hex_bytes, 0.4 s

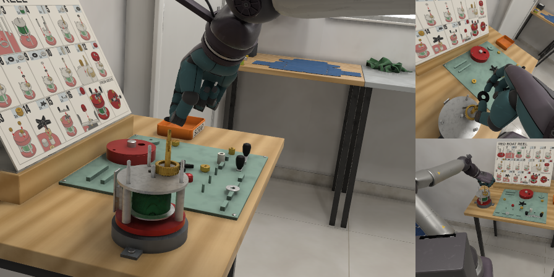R -34 184 662, -31 95 -3, -10 0 100, 10, tips 18 29 107, 18 63 108, 7 44 65, -10 42 58, -22 41 52. Base. Camera 339, 3 29 96, 100 -8 0

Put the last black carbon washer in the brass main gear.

80C7AE833800800800ED78047E18038018138078008008148027F181D8097F081E800800800
